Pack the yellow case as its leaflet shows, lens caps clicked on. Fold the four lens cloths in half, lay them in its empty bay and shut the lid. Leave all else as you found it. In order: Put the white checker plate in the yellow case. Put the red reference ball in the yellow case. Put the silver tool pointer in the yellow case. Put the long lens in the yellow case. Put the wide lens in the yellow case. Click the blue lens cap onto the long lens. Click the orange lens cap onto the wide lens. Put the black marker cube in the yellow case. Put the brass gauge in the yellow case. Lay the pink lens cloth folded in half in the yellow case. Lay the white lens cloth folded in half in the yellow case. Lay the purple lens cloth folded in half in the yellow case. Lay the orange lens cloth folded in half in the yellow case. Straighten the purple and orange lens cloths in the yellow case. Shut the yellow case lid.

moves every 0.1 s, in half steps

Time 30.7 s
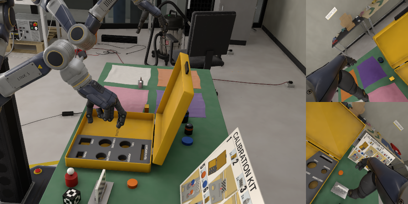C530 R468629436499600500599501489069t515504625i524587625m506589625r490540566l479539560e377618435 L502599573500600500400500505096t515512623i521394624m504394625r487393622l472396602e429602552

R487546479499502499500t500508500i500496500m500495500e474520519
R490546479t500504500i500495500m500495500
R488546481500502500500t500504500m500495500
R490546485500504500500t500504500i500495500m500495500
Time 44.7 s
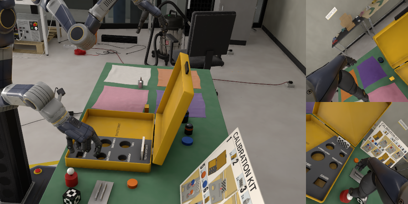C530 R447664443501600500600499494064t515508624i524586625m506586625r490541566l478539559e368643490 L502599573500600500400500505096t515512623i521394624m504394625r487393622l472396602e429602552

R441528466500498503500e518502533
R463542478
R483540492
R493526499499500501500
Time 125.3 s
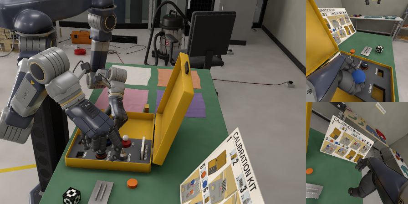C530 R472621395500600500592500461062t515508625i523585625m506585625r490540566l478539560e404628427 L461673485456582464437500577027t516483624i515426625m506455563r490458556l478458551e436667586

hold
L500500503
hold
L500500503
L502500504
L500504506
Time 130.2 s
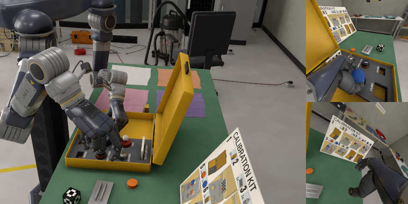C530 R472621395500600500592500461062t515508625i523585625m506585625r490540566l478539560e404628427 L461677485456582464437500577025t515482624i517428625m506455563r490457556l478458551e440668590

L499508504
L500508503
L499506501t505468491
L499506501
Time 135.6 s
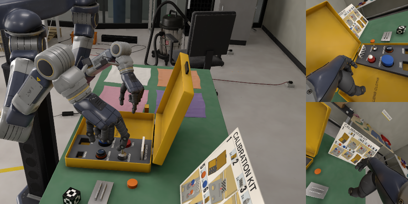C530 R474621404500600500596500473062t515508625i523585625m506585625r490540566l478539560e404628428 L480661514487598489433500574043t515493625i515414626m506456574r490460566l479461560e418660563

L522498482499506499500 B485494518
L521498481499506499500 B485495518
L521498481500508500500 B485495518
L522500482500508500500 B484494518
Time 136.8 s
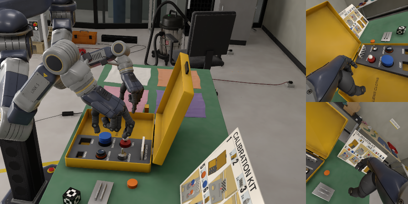C530 R476621415500600500599500487062t515508625i523585625m506585625r490540566l478539560e403628429 L480661514487598488432500574043t515493625i515414626m506456574r490460566l479461560e403644542

L511498491501504499500e505470474 B492497510
L510498495500504500500e504474479 B493497508
L507500496e502478483 B495498506
L504498496e501482487 B496499505
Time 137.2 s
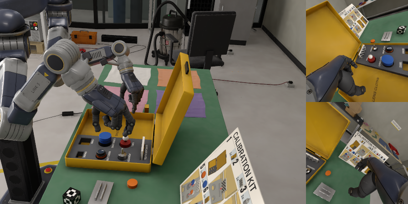C530 R476621417500600500599500490062t515508625i523585625m506585625r490540566l478539560e403628429 L480661514487598488432500574043t515493625i515414626m506456574r490460566l479461560e401638537

L501498499e501486490 B497499504
L499498501500502500500
L499498501
hold
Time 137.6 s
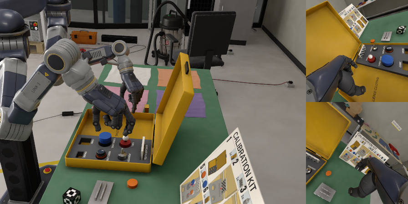C530 R476621418500600500600500490062t515508625i523585625m506585625r490540566l478539560e403628429 L480661514487598489433500574043t515493625i515414626m506456574r490460566l479461560e400636536

hold
hold
R500506506 L495498511501498499500
R503516511t500501500 L489498523503496497500
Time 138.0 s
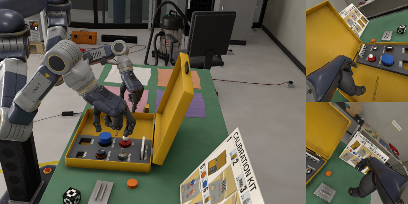C530 R477622418500600500600500490062t515508625i523585625m506585625r490540566l478539560e403629429 L480661515487599489432500573043t515493625i515414626m506456574r490460566l479461560e400637536

R509534517t500500499 L484500540504492496500t500495500i500504500m500500499r500500499l500500499
R513550524500498500500t500500499 L479500557505486494500t500501500i500499500m500500501r500500501l501500500
R518562531i500499500 L472498570508484494500t500496500i500503500m500500499r499500500l500500499
R521570533499498499500t500502500 L470498579510482493500t500501500i500499500m500500501r500500501l500500501
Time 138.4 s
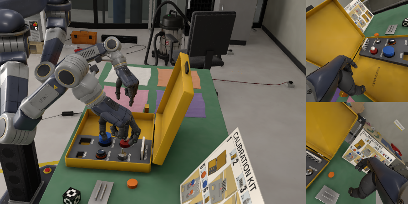C530 R480632422500600500600500491062t515509624i523585625m506585625r490540566l478539560e402636434 L476661527492599492426499567040t515491625i515415626m506456574r490460566l479461559e394641539

R521574533499498499500t500501501m500499500 L470500581510482493500t500501500
R522574532500498500500t500502501 L468502583510482493500
R524574533500498500500t500500501e490536531 L468506583508482494500
R521574533500496500500t500501500e488534530 L470508581507484496500l500500499
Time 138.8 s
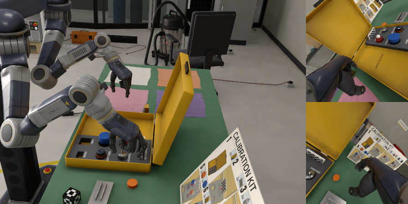C530 R486651430500600500600500494060t515510625i523584625m506584625r490540566l478539560e400645441 L469662547499600499416500554041t515492625i515415626m506456575r490460566l479461560e386647545

R518574531t500505500i500498500m500498500r500501499l501500499e488534533 L468512580504486498500
R518576528t500501499m500499500l501500500 L468516580501488499500
R513578524t500503500i500497500m500497500 L470518581500488500500
R510580521t500498500i500499500m500499500 L471518580501486501500
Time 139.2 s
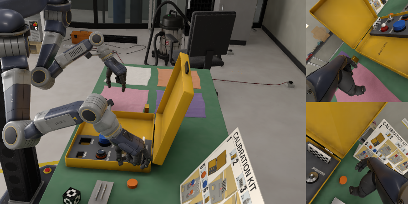C530 R490669436499600500600501494054t515513624i523582625m506582625r491541566l479539559e398653449 L463665565500600500411501545041t515492625i515415626m506456575r490460566l478461559e382652552

R506572517r500500501 L474516571501488501500
R503562511i500501500 L475514562500490500500
R500544506 L483510544500494500500
R499524504 L489506526500496500500
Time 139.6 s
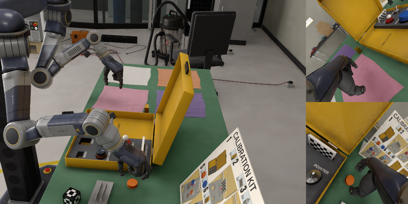C530 R491680437500600500600500494056t515511625i523582625m506582625r491541566l479539560e395657455 L459668576501600500408501540041t515492625i515415626m506456575r490460566l478461559e380654555

R499510504 L493504513
hold
hold
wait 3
L499500504
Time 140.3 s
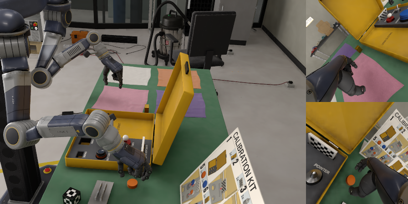C530 R491682438500600500600500494056t515511625i523582625m506582625r491541566l479539560e395658456 L458668577500600500408501539041t515492625i515415626m506456575r490460566l478461559e379654555

hold
hold
L499500501
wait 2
R499500501
R497504500499498499500t500501500
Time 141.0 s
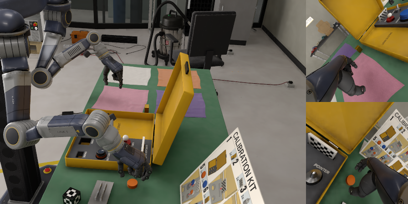C530 R491682438500600500600500494056t515511625i523582625m506582625r491541566l479539560e395658456 L458668577500600500408500539041t515492625i515415626m506456575r490460566l478461559e380654555

R497510500i500499500
R496516502i501500500
R496520502t500505500i500498500m500498500r499500499l500500499
R497522500t500502500i500497500r499500500l500501500
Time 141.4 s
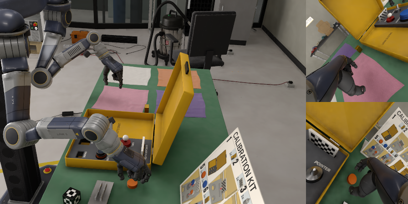C530 R490686437500600500600500495054t515513625i524582625m506582625r490541566l479539559e394659457 L458668577500600500408500539041t515492625i515415626m506456575r490460566l478461559e380654555

R499520501t500506500i500497500m500497500r500500499
R499518501t499500500r500499500
R499512501m500499500
R497506503t500498500l500499500e496498496
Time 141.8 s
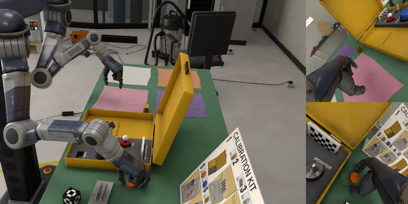C530 R490690437500600500600500495049t515515625i524579625m506579625r490540566l479540560e393659459 L458668577500600500408500539041t515492625i515415626m506456575r490460566l478461559e380654555

hold
R499498501r500501500
hold
hold
Rt500505500i500495500m500495500
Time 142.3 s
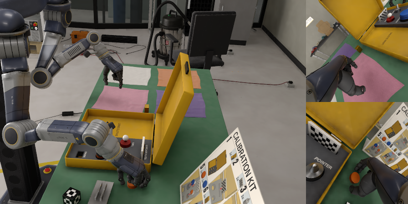C530 R490690437500600500600500495050t515514625i524579625m506579625r490540566l479539560e393659458 L458668577500600500408500539041t515492625i515415626m506456575r490460566l478461559e380654555

hold
Rt500505500i500495500m500495500
Rt500505500i500495500m500495500
Rt500505500i500495500m500495500
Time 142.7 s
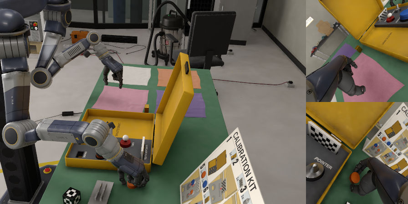C530 R490690437500600500600500495039t515519625i524573626m506573625r490540566l479539560e393659458 L458668577500600500408500539041t515492625i515415626m506456575r490460566l478461559e380654555

Rt500505500i500494500m500495500
Rt500506500i500494500m500495500
Rt500506500i500494500m500495500
Rt500503499i500498500m500499500
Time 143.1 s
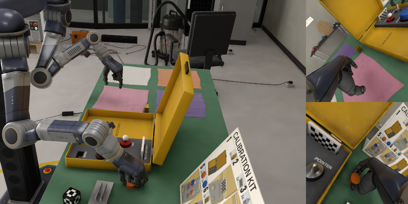C530 R490690437500600500600500495031t515521625i524567626m506567626r490540566l479539560e393659458 L458668577500600500408501539041t515492625i515415626m506456575r490460566l478461559e380654555

R499500501t501511497i499496498m500497498r500500499l500501499
Rt501519495i498492497m500494497r500500497l501500497
Rt502523494i498490497m500491497l501500497
Rt502521494r500500497l501501497
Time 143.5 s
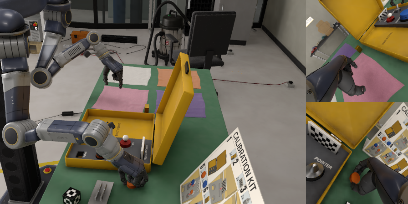C530 R490690437500600500600500495028t515524624i524567625m506567625r490540563l479539557e393659458 L458668577500600500408500539041t515492625i515415626m506456575r490460566l478461559e380654555

Rt502520495i499489497r500500497l501501497
Rm500491497
Rr500500497l500500498
hold
Rr500501497l500500498
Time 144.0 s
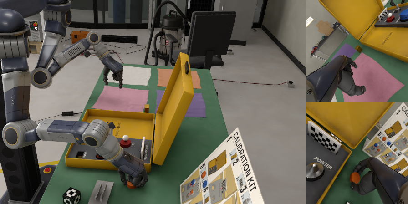C530 R490690437500600500600500495028t515524624i525567625m506567625r490540560l479540554e393659458 L458668577500600500408500539041t515492625i515415626m506456575r490460566l478461559e380654555

hold
R499494501 L499496501e503494494
R499482501r500501499l500501499e501484499 L499484501e503482494
R499466501e501468499 L497468503e503468500
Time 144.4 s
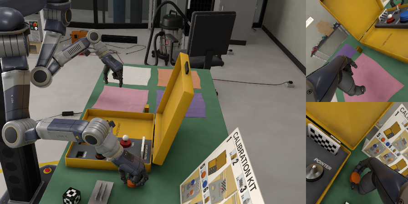C530 R490688437500600500600500495028t515524624i525567625m506567625r490542557l479541552e393658458 L459666577500600500408500539041t515492625i515415626m506456575r490460566l478461559e380652554

R499452501e501458499 L497454503e504464504
R497448503r499501499l500501499e503456497 L497450503e509464505
R497452503e503458497 L499454501e507464504
R499458501e501460499 L499460501e503462500
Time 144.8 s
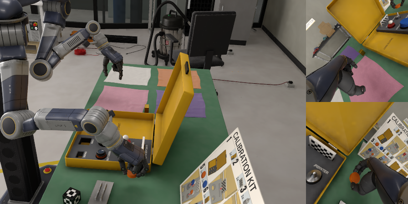C530 R490677437500600500600500495028t515524624i525567625m506567625r490542556l478542551e393649458 L458655577500600500408500539041t515492625i515415626m506456575r490460566l478461559e381644555

R499462501e503460500 L499462501e500462500
R499462501e501460501 L499464501e500460500
R499470501e500462503 L497472503e493456496
R499484501e500476503 L497486503e493468496
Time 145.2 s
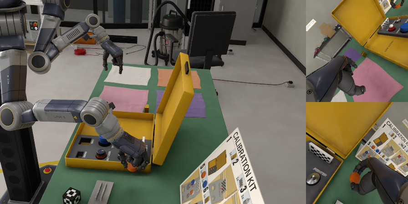C530 R490670437500600500600500495028t515524624i525567625m506567625r490542556l478542551e393640458 L458648577500600500408500539041t515492625i515415626m506456575r490460566l478461559e380635554

R497496503
hold
hold
hold
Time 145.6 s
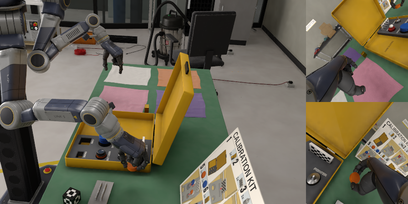C530 R490671437500600500600500495028t515524624i525567625m506567625r490542556l478542551e393639458 L458649577500600500408500539041t515492625i515415626m506456575r490460566l478461559e380633554

R492496506
R482496513
R468498522
R454498531
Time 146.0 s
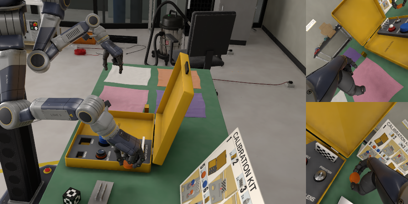C530 R485670441500600500600500495028t515524624i525567625m506567625r490542556l478542551e390641462 L458649577500600500408500539041t515492625i515415626m506456575r490460566l478461559e380633554

R442498538
R436498544
R435498546501500501500
R435498546
